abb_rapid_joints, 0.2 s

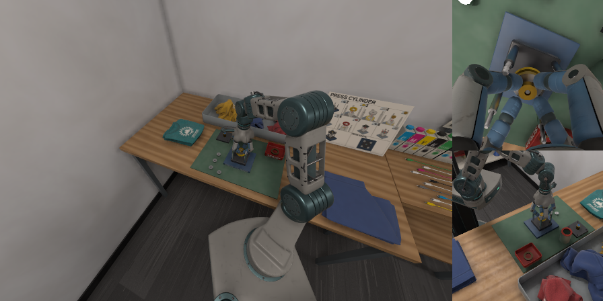R joints 52 -67 22 104 0 55 71, 534 -30 110, 0 0 -100, 56 -83 0, 27, tips 0 -22 155, 24 0 156, 0 24 156, -25 0 156. Torso joints 585. Base. Camera 16 149 733, 64 -12 -76, -18 -98 0
MoveAbsJ [51.8,-67.3,21.7,103.5,0.5,54.9,70.8], vmax, fine, tool0;
g_MoveTo 26.8;
Set_thumb [0.0,-22.3,155.0];
Set_index [23.7,0.0,156.2];
Set_middle [0.0,23.6,156.0];
Set_ring [-24.6,0.0,156.2];
Set_torso [585.0];
Set_base [0.0,0.0,0.0];

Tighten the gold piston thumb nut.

MoveAbsJ [51.5,-66.9,20.1,102.9,0.5,56.9,70.8], vmax, fine, tool0;
g_MoveTo 75.3;
Set_thumb [0.0,-47.0,156.7];
Set_index [44.9,0.0,157.3];
Set_middle [0.0,47.1,156.6];
Set_ring [-44.8,0.0,157.4];
